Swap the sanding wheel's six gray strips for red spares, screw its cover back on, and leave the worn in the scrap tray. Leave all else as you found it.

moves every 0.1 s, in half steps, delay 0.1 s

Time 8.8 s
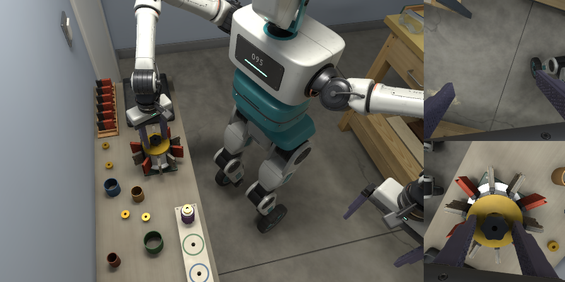C553 R462710406500600500419500441052e465612475 L602675313500600500438500579128e654620365

R500500500500500500464
hold
hold
R500500500500468500500
R500500500500434500500e475530513
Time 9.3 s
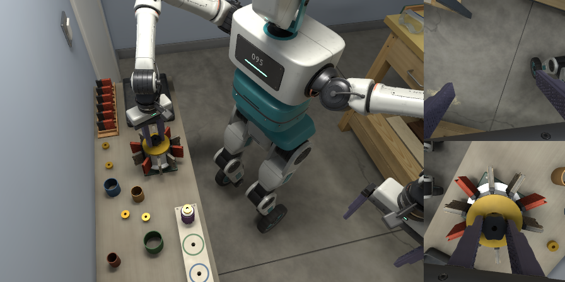C553 R462710406500600500421500439036e465612475 L602675313500600500438500579128e654620365

R500500500500410500500
R500498500500394500500
R500498500500386500500
R500498500500386500500
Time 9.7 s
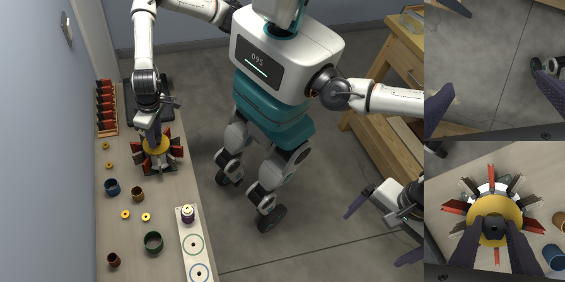C553 R462710406500600500481500402036e460619477 L602675313500600500438500579128e654620365

R500498500500386500500
R500498500500384500500
R500498500500384500500
R500496500500386500500e493514504
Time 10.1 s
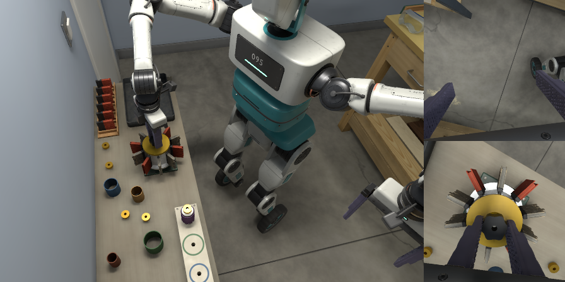C553 R462710406500600500563500423036e457624479 L602675313500600500438500579128e654620365

R500496500500386500500
R500496500500384500500
R500496500500384500500
R500496500500386500500
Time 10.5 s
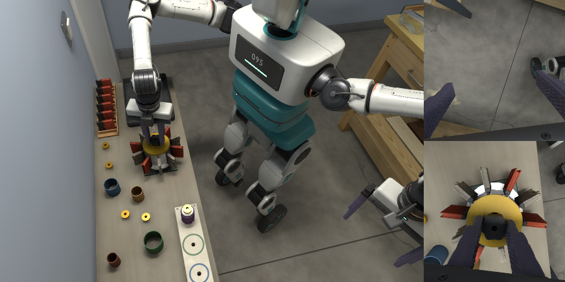C553 R462710406500600500600500499036e455628480 L602675313500600500438500579128e654620365

R500496500500386500500e497510502
R500494500500384500500
R500494500500384500500
R500494500500384500500
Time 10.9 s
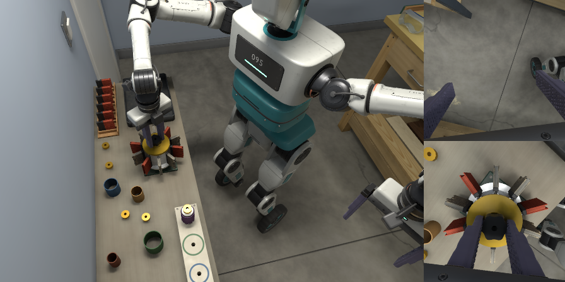C553 R462710406500600500565500576036e453632480 L602675313500600500438500579128e654621365

R500494500500386500500
R500494500500386500500e499506498
R500494500500384500500
R500492500500384500500
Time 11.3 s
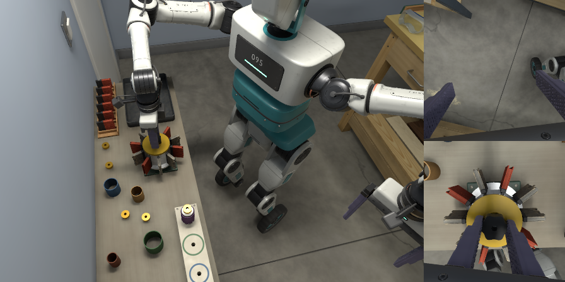C553 R462710406500600500484500599036e452635480 L602675313500600500438500579128e654621365

R500492500500384500500
R500492500500388500500
R500492500500402500500e501498497
R500492500500422500500e501498497
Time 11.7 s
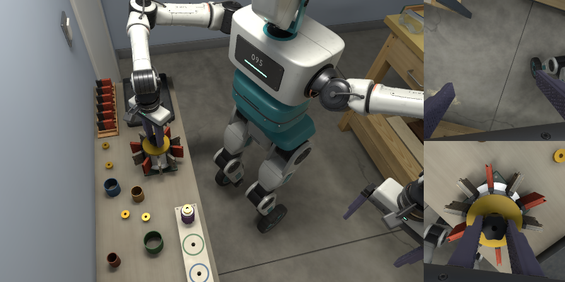C553 R462710406500600500415500553036e452638481 L602675313500600500438500579128e654621365

R500492500500456500500
hold
R500492500500498500500
hold
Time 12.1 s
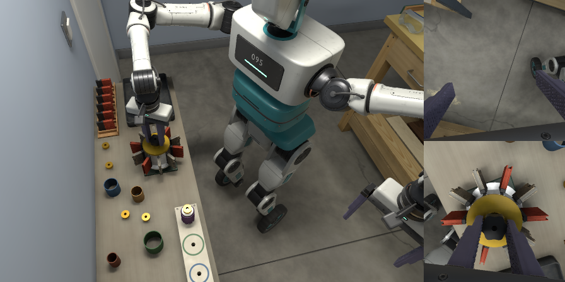C553 R462710406500600500404500528036e452638480 L602675313500600500438500579128e654620365

R500492500500500500514
hold
hold
hold
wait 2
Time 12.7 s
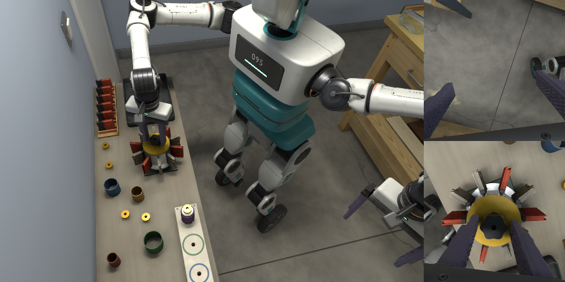C553 R462709406500600499404500528050e452638481 L602675313500600500438500579128e654620365

R501504502502506499500
R503502501500532500500
R502502499500564500500
R500500500500592500500
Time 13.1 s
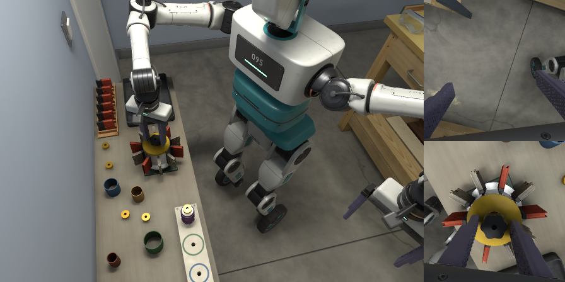C553 R462709406500600500407500537050e452638480 L602675313500600500438500579128e654621365

R500502500500608500500e503486498
R501502502500616500500
R500500500500618500500
R500500500500618500500
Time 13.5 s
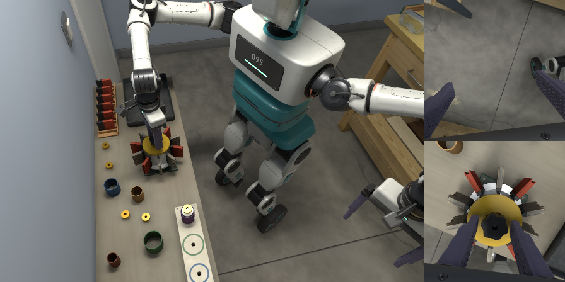C553 R462709406500600500450500587050e452636480 L602675313500600500438500579128e654620365

R500500500500618500500e504484500
R500500500500618500500
R500500500500616500500
R500502500499616498500e504484500
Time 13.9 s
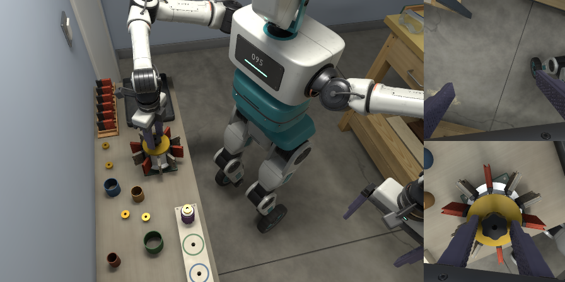C553 R462709406500600500547500588050e453633480 L602675313500600500438500579128e654620365

R500500500499618498500
R500500500500618500500
R500502500500618500500
R500500500500618500500
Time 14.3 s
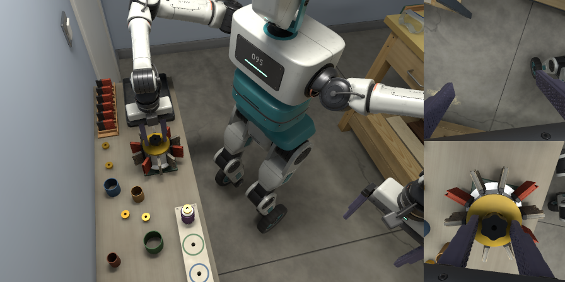C553 R462710406501600500595500530050e454629480 L602675313500600500438500579128e654620365

R500500500500618500500e511476495
R500500500501618502500
R500500500501618502500
R500502500500616500500
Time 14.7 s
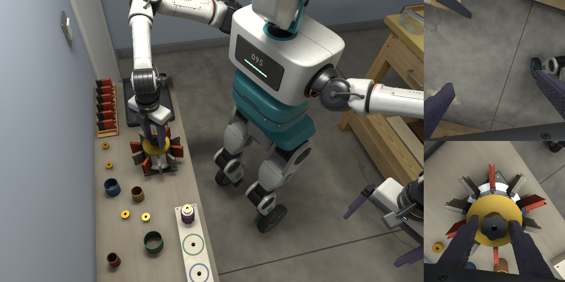C553 R462710406500600500576500435050e456625479 L602675313500600500438500579128e654621365

R500502500500616500500
R501500502500618500500
R500500500500618500500e516472492
R500500500500618500500
